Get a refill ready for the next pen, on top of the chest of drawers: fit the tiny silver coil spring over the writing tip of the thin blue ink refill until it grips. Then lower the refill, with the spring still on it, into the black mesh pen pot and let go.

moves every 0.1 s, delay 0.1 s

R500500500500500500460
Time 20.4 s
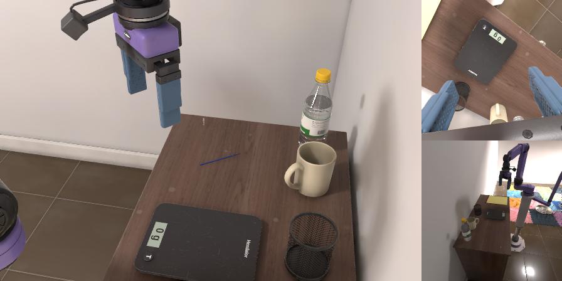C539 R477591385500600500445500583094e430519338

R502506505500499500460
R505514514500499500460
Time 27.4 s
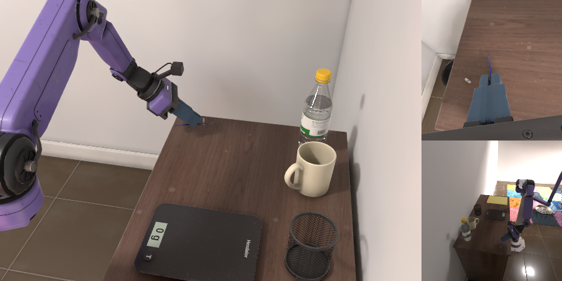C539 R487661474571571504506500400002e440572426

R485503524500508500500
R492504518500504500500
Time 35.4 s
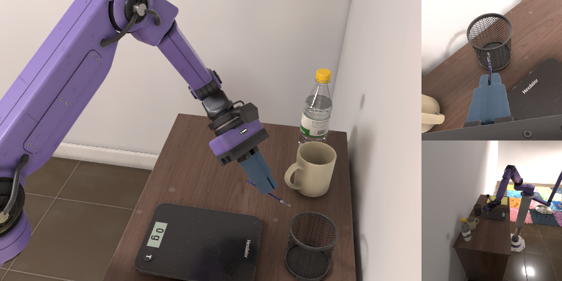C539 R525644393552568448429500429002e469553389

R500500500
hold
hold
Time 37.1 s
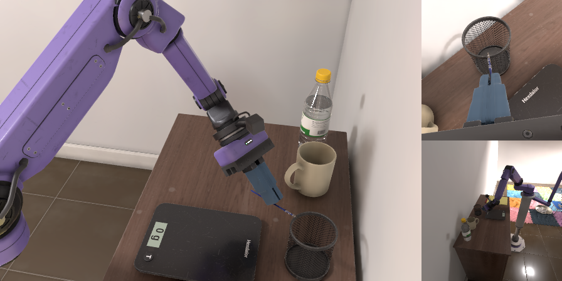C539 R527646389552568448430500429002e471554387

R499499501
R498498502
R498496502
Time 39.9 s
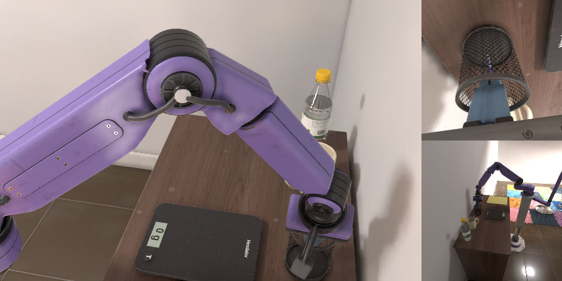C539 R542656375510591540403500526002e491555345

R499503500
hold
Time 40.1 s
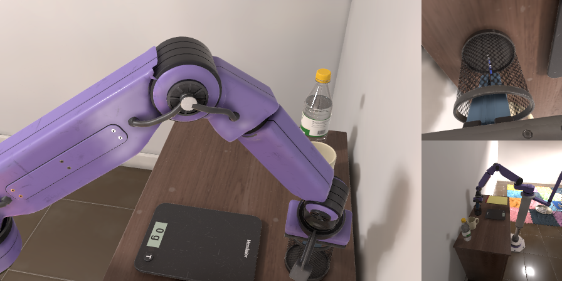C539 R542658375510591540403500526002e492556345

hold
R500499500500500500510
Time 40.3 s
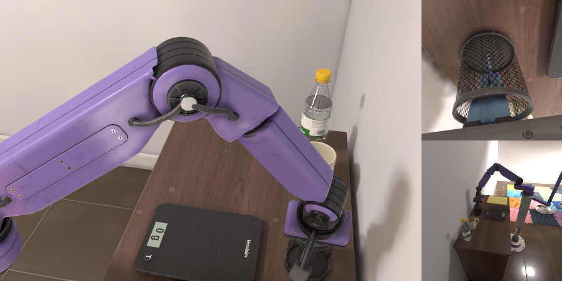C539 R542658375510591540403500526002e492556346

R500500500500500500508
R500500500
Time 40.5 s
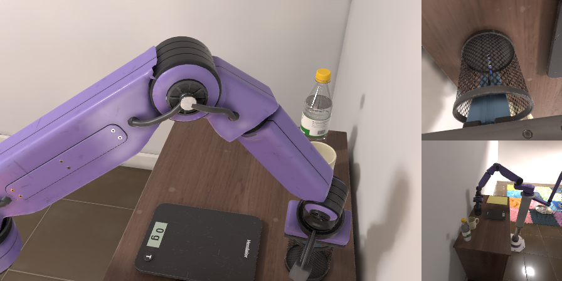C539 R542658375511591540403500526002e492556346

hold
hold
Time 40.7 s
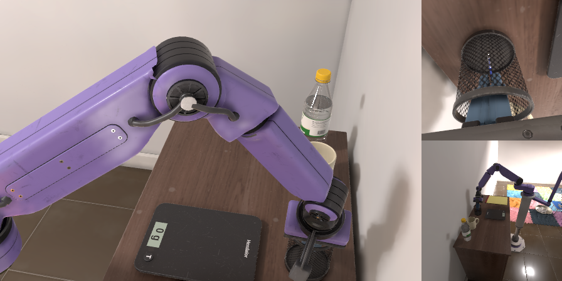C539 R542658375510591540403500526010e492556346

hold
R500498500
R499489498
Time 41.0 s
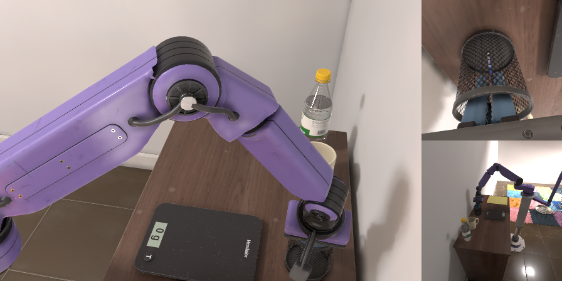C539 R542658375510591540403500526010e492556346

R498477496
R497464494
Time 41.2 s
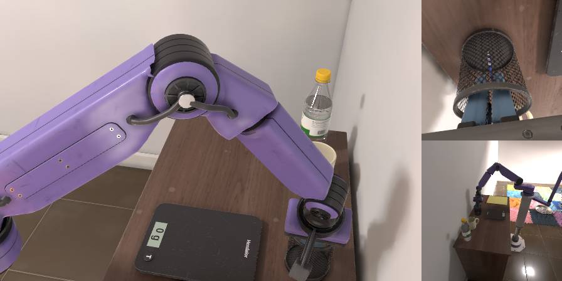C539 R542656375511591540403500526010e491555345

R494455492
R489453490
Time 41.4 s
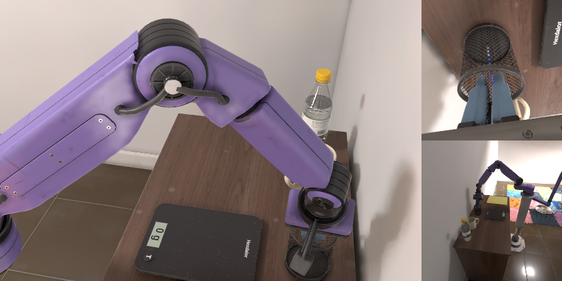C539 R542648374511591540403500526010e487550344

R486455488
R485464488
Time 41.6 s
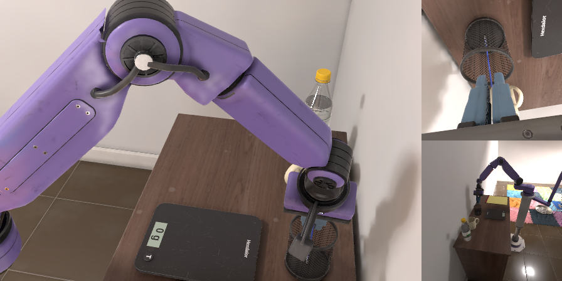C539 R539638372511591539403500526010e482542342

R486476490
R491488494
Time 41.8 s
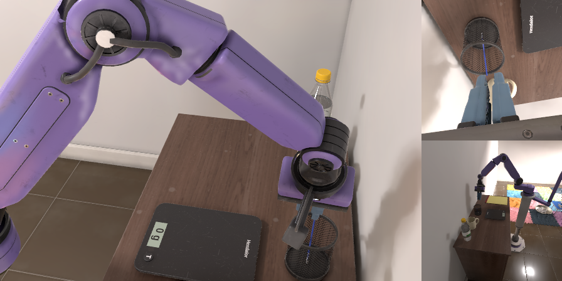C539 R536629369511591539403500526010e476537340

hold
R500500500
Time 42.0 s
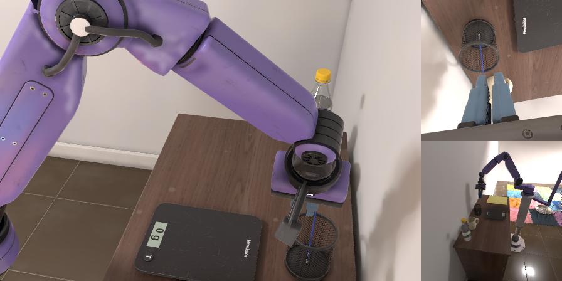C539 R534626367511591539403500526010e473535339

hold
hold
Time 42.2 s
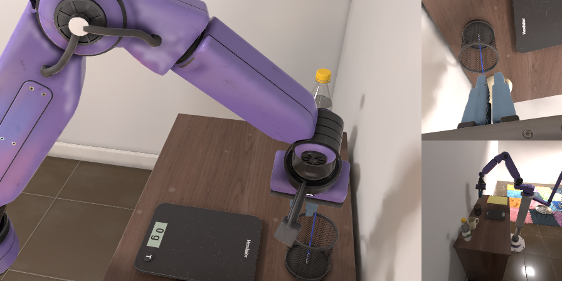C539 R534626367511591540403500526010e473535339

hold
hold
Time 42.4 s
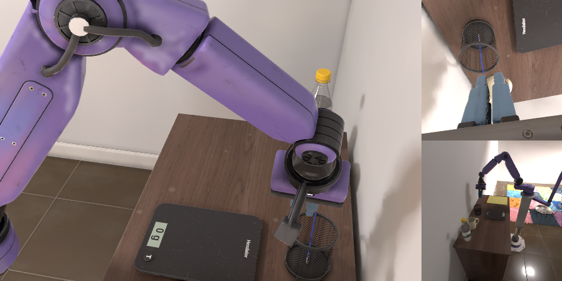C539 R534626367510591540403500526010e473535339

hold
hold
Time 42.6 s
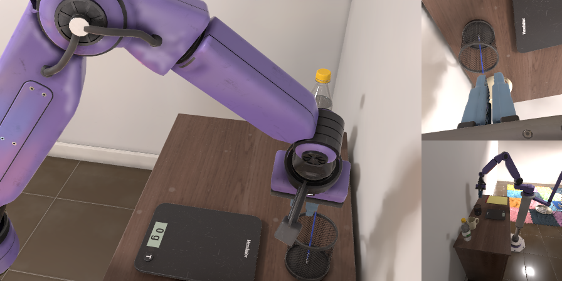C539 R534626367510591540403500526010e473535339

hold
hold
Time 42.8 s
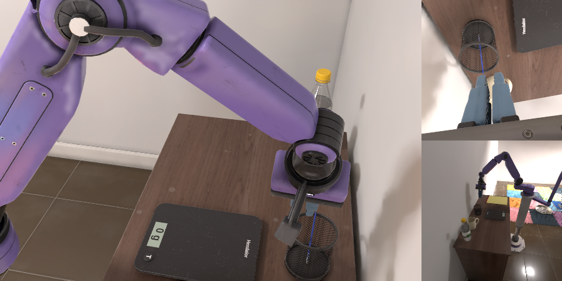C539 R534626367510591540403500526010e473535339

done
